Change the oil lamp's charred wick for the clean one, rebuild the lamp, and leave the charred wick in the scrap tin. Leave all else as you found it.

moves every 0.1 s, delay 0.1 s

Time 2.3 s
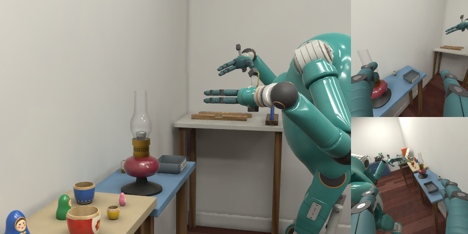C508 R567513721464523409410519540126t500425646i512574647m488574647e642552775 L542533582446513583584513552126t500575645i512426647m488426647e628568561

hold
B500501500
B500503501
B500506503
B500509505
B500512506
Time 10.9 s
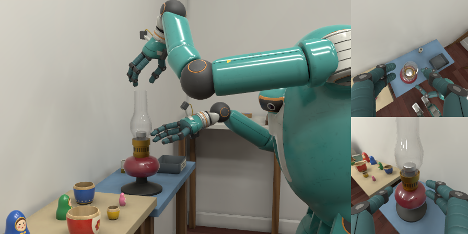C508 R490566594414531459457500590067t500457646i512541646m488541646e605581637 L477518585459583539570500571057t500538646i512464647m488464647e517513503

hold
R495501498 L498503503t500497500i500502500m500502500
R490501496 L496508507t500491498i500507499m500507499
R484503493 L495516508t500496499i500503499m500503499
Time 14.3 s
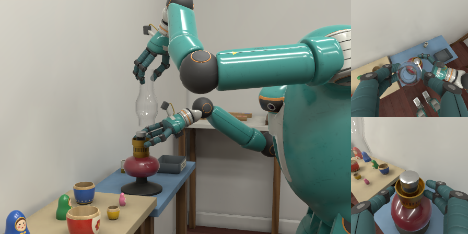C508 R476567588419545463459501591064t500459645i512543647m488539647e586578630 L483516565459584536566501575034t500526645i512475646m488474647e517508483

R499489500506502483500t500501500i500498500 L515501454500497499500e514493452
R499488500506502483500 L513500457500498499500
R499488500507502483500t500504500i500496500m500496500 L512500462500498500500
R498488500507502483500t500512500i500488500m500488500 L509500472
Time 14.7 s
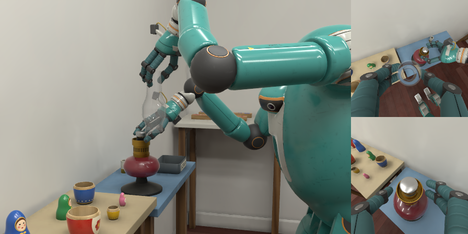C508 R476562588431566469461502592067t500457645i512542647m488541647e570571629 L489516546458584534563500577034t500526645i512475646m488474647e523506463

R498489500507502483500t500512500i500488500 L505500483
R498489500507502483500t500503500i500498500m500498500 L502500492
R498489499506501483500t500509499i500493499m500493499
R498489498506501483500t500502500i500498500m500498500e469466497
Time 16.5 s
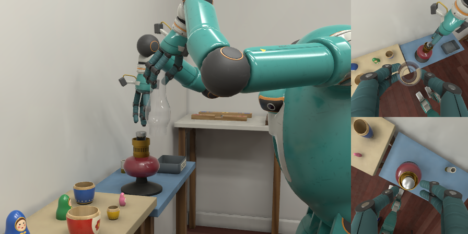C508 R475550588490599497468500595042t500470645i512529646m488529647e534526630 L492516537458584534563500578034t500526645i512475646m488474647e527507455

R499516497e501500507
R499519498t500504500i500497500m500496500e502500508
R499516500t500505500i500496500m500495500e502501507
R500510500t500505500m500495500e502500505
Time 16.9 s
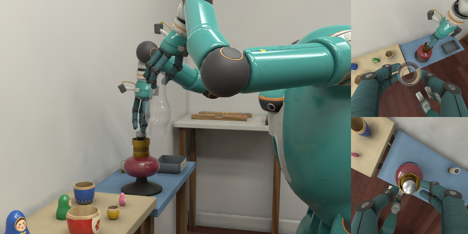C508 R474556587490599497468500595041t500470645i512529646m488529647e534526632 L492516537458584534563500578034t500526645i512475646m488474647e527507455

R500505500t500505500i500496500m500495500
R500501500t500505500i500496500m500495500
Rt500505500i500496500m500495500
Rt500499500i500496501m500499500
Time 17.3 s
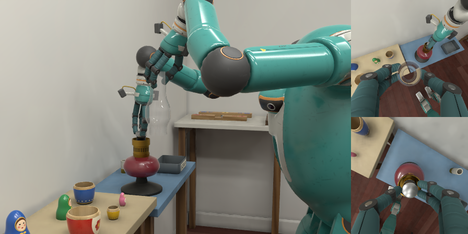C508 R474559587490599497468500595030t500476646i512524646m488523647e535526633 L492516537458584534563500578034t500526645i512475646m488474647e527507455

Rt500499500i500496501
Ri500496500
Ri500494500
R500499500t500504499i500498499m500497499
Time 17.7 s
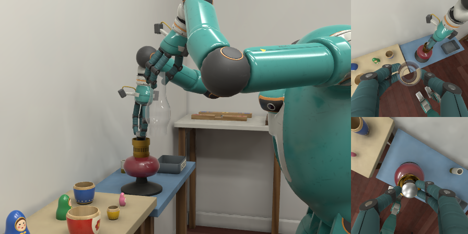C508 R474559587490599497468500595028t500475646i512520647m488522647e535526633 L492516537458584534563500578034t500526645i512475646m488474647e527507455

R500493500t500508497i500496498m500494498e498492504
R500486500t500512496i500494497m500492497e497484507
R503481503m500493498e498481511
R507482508500501500500t500507498m500494499e501482516
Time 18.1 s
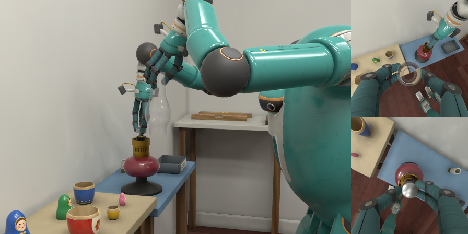C508 R474555587490599497467500595026t500477645i512519646m488521646e534523635 L492516537458584534563500578034t500526645i512475646m488474647e527507455

R515492518500502500500e507489528
R522505527499503500500e515494540
R526520531499503499500e521498545
R526529530500503499500e523506539
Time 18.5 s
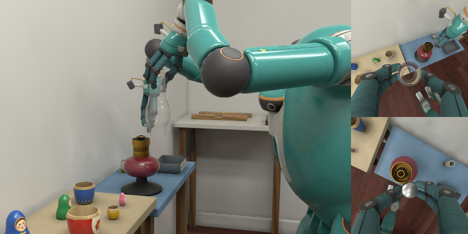C508 R481554596490599497471500596026t500477645i512519646m488521647e537518646 L492516537458584534563500578034t500526645i512475646m488474647e527507455

R522540525500504499500i500495499e523518528
R516546519500504500500m500494498e521523520
R511549514500504500500
R510551511500503499500
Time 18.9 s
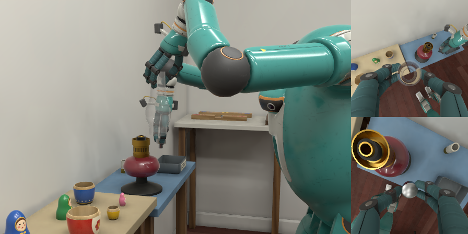C508 R490574606490599498477500597026t500477645i512519647m488521647e548526661 L492516537458584534563500578034t500526645i512475646m488474647e527507455

R508549509500503499500
R507548508500503500500
R505540505500503500500
R502529502
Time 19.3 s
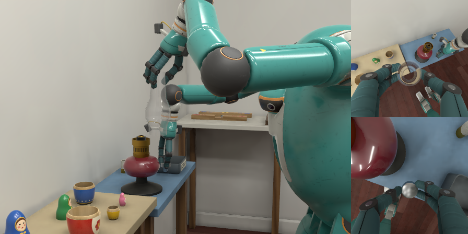C508 R493593609491600498481500598026t500477645i512519647m488521646e553534662 L492516537458584534563500578034t500526645i512475646m488474647e527507455

R500518500
R501511500
R500504500
hold
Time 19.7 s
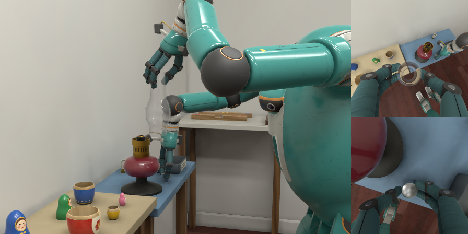C508 R493600610491600498482500598026t500477645i512519647m488521646e554538661 L492516537458584534563500578034t500526645i512475646m488474647e527507455

hold
Rt500505499i500496499m500496499
R500499500t500502500i500499500m500498500
Rt500499500i500501500m500501500
R500497500t500498500i500502500m500502500
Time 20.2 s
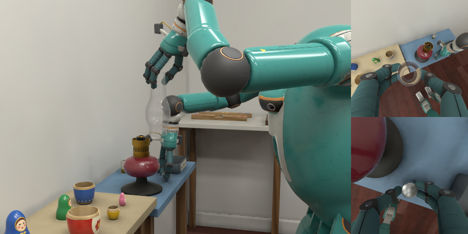C508 R493599610491600498482500598027t500476646i512520647m488521647e554538661 L492516537458584534563500578034t500526645i512475646m488474647e527507455

R500492500500500501500t500497500i500504500m500504500
R500485500t500501500i500500499m500500499
R500475497500499503500t500496500i500506500m500505500
R499467492499498506500t500488500i500514500m500512500
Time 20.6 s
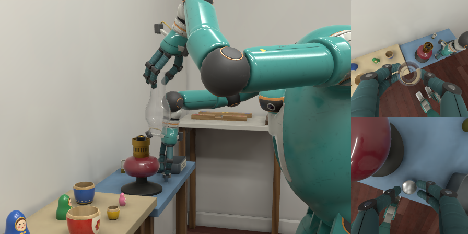C508 R493595610490599498481500598031t500474646i512522646m488523646e554537662 L492516537458584534563500578034t500526645i512475646m488474647e527507455

R499460483498497508500t500483500i500519500m500518500
R499457476497496510500
R497456473497496511500
R493458472497496511500
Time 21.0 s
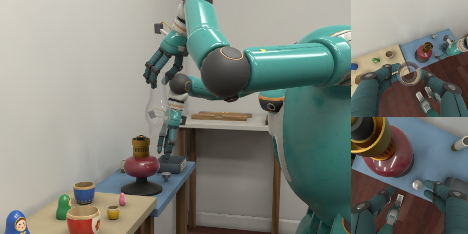C508 R493577602477597494477501597063t500459646i512539647m488539646e553533663 L492516537458584534563500578034t500526645i512475646m488474647e527507455

R485460473497495511500
R477462476497495511500
R470468481497496511500
R468475486497496510500
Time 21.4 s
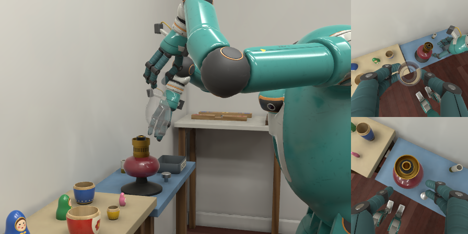C508 R485560590462592488470500595066t500458646i512541646m488541646e547528659 L492516537458584534563500578034t500526645i512475646m488474647e527507455

R473484491498497507500
R481491495499499505500
R491496498
hold
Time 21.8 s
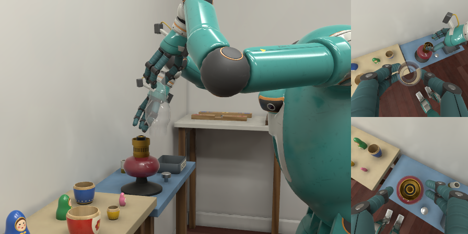C508 R475554587454587484467500594066t500458646i512541646m488541646e543525655 L492516537458584534563500578034t500526645i512475646m488474647e527507455

hold
hold
hold
R501507501 Lt500481494m500516495
R501514501
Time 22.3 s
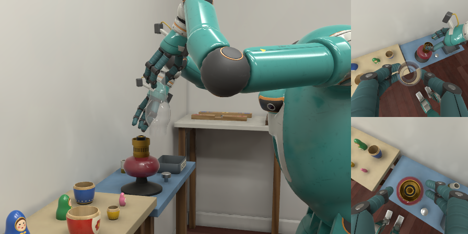C508 R475554587453587484467500594066t500458646i512541646m488541646e543525655 L492516537458584534563500578034t500526645i512475646m488474647e527507455

R502521501500499500500
R501524500t500504500i500496500m500496500e505509502
R501521500t500505500i500495500m500495500
R500513500t500505500i500495500
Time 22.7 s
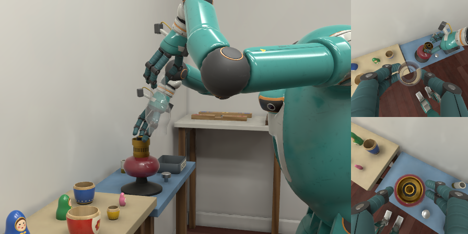C508 R475563587454587484466500594063t500459646i512540646m488540646e545529655 L492516537458584534563500578034t500526645i512476646m488474647e527507455

R500506500t500505500i500495500m500495500
Rt500505500i500495500m500495500
Rt500505500i500495500m500495500
Rt500499500i500500501m500495500
R500500500t500504499i500498500m500498500
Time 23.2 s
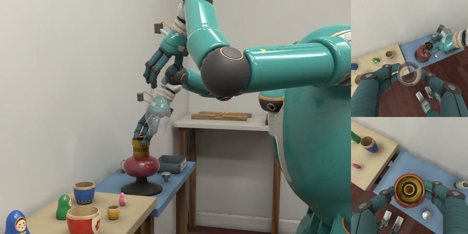C508 R475565587454587483466500594053t500464646i512535647m488534646e546531656 L492516537458584534563500578034t500526645i512476646m488474647e527507455

R500499500t500509498i500494499m500495499
R500493500t500513497i500491498m500493499
R500486500t500512498
R500478500t500512498i500491499m500491499
R500474500
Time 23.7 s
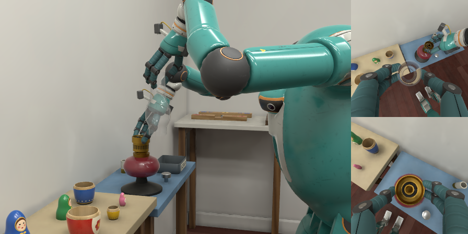C508 R475563587453587483466500594051t500465645i512534647m488534646e546529656 L492516537458584534563500578034t500526645i512476646m488474647e527507455

R500473501
R500476505
R499484517
R498493530
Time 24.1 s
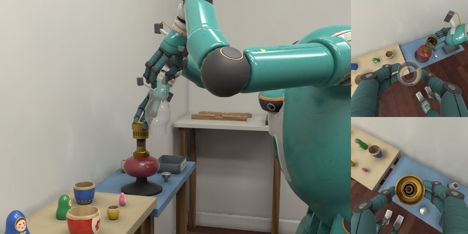C508 R475551589453587483466500594051t500466645i512534647m488534647e544523657 L492516537458584534563500578034t500526645i512476646m488474647e527507455

R498502541e518496526
R498509547e523498528
R498519546
R498529540500499500500
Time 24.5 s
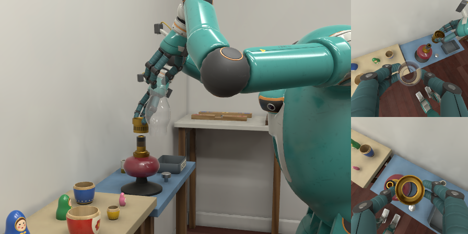C508 R474553607453587483466500594051t500466645i512534647m488534647e553523668 L492516537458584534563500578034t500526645i512476646m488474647e527507455

R499539531
R499545523
R500548516
R500549510
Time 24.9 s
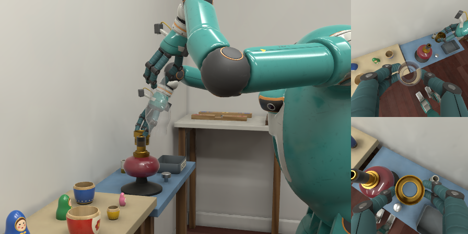C508 R473567618454587483465500594051t500466645i512534647m488534647e560529672 L492516537458584534563500578034t500526645i512476646m488474647e527507455

R500549507e508518497
R500546504
R501536502500499500500
R501526500
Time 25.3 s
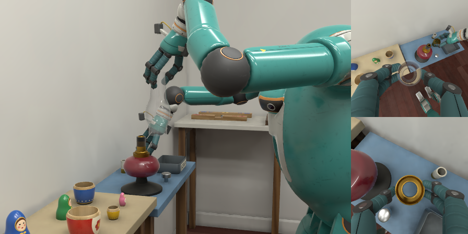C508 R472588621454587483466500594051t500466645i512534647m488534647e564537671 L492516537458584534563500578034t500526645i512476646m488474647e527507455

R500516500
R500510500
R500504500
hold
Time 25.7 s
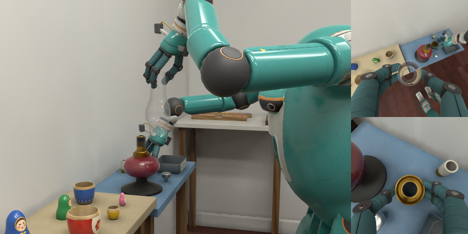C508 R473597622454587482465500594051t500466645i512534647m488534647e565541669 L492516537458584534563500578034t500526645i512476646m488474647e527507455

R501501500
hold
Rt500508499i500493499m500493499
Rt500503500i500498500m500498500
R500500500t500499500i500501500m500501500
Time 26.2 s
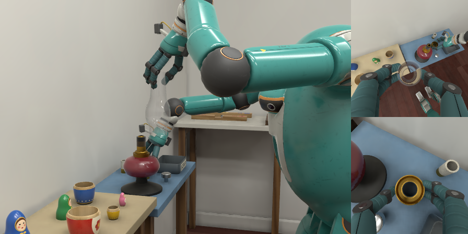C508 R473597621454587483465500594051t500465645i512534647m488534647e565541669 L492516537458584534563500578034t500526645i512476646m488474647e527507455

Rt500498500i500502500m500502500
R500498500t500497500i500504500m500504500
R499492500t500496500i500504500m500505500
R499485500t500504500i500495500m500495500
R500478498i500495500m500495500
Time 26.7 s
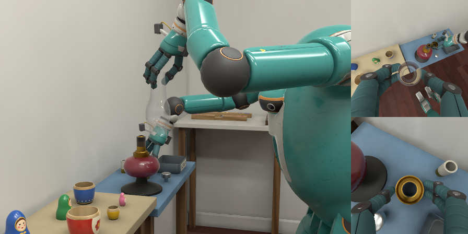C508 R473594621454587482465500594058t500462645i512537647m488538647e564540670 L492516537458584534563500578034t500526645i512476646m488474647e527507455

R502472495m500490500
R506466487500501500500t500505500i500494500m500495500
R510462479t500505500i500494500m500495500
R512461474t500502499i500498499m500498499e491486501
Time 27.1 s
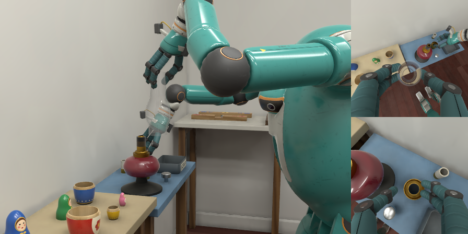C508 R475582618454587483465500594045t500468646i512531647m488530647e563537671 L492516537458584534563500578034t500526645i512476646m488474647e527507455

R513461472t500507499i500495499m500494499e489485498
R513462470500501500500t500502500i500498500m500498500e487488495
R511463469t500506499i500495499m500496499e484489491
R507467467500500500500t500499500i500501500m500502500e479490486
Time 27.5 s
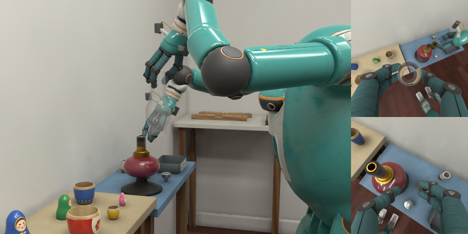C508 R480565605453587483466500594036t500473645i512527647m488526646e559531670 L492516537458584534563500578034t500526645i512476646m488474647e527507455

R501468465i500501500e476489481
R492479467500500500500t500497501m500502501e475492476
R484489472e478495475
R484498480499501500500e484498480
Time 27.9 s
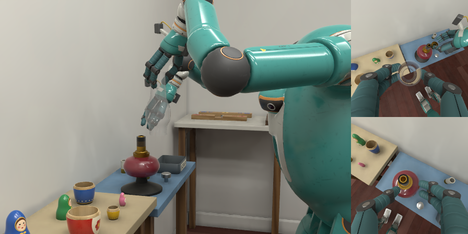C508 R480554592453587484466499594038t500472645i512527646m488527646e549527662 L492516537458584534563500578034t500526645i512476646m488474647e527507455

R487501488
R493502495
R497500499
hold
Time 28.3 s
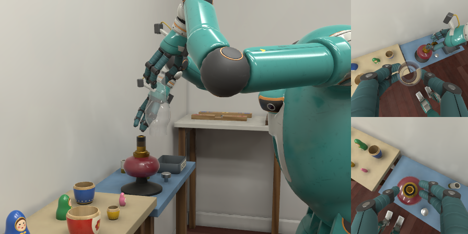C508 R475554587453586483467500594039t500471645i512527646m488527647e544526655 L492516537458584534563500578034t500526645i512476646m488474646e527507455

hold
hold
R501506500
R501513500
R500520500
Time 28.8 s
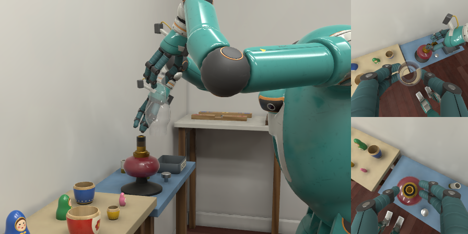C508 R475556587453586483467500594039t500471645i512527646m488527647e544527655 L492516537458584534563500578034t500526645i512476646m488474646e527507455

R500523500t500504500i500496500m500495500
R500520500t500505500
R500513500t500505500i500495500m500495500
Rt500505500i500495500m500495500
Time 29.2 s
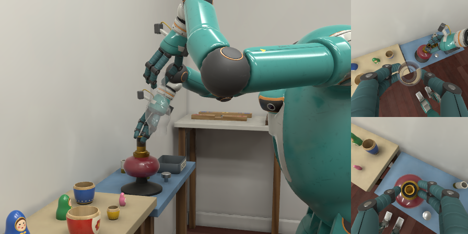C508 R475564587453586483467500594032t500475645i512524646m488524647e546531655 L492516537458584534563500578034t500526645i512476646m488474646e527507455

Rt500505500i500495500m500495500
R500500500t500505500i500495500m500495500
Rt500500499i500495500m500495500
Rt500499500i500499500m500499500
Rt500510497i500494498m500493497
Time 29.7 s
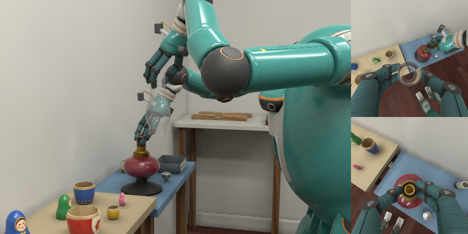C508 R475565587453586483467500594024t500478646i512519647m488519647e547532655 L492516537458584534563500578034t500526645i512476646m488474646e527507455

R500497500t500520493i500489496m500487495
R500494500t500526489i500483493m500482492
R500490500t500524489m500482493
R500488501500500501500i500483493m500481493
R500490501
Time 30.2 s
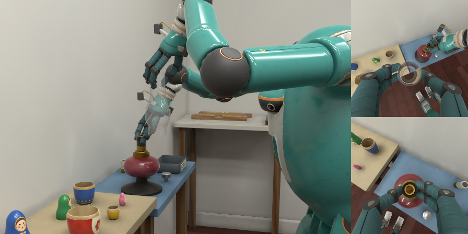C508 R475564587453587483467500594020t500480645i512518646m488518647e546532655 L492516537458584534563500578034t500526645i512476646m488474646e527507455

hold
hold
hold
R500492500
